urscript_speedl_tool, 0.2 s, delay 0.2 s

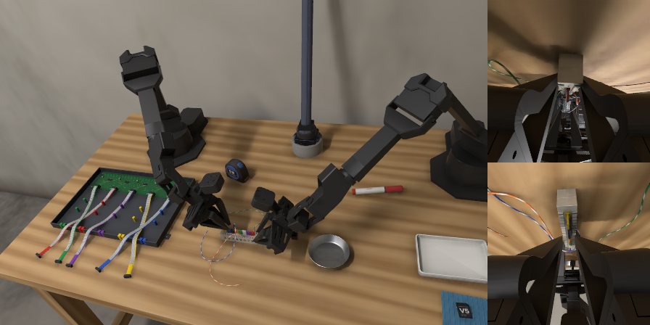R -166 736 638, 60 78 -17, 27 0 96, 14. L -91 773 617, -74 64 20, -26 0 -96, 19. Camera 795, -10 64 76, 99 16 0

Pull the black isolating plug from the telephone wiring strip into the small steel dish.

speedl(in_tool([-0.005, 0.006, 0.022, 0.01, -0.01, 0.00]), a=5) # right
rq_move(202) # right
speedl(in_tool([0.000, 0.000, 0.000, 0.00, 0.00, 0.00]), a=5) # left
rq_move(219) # left
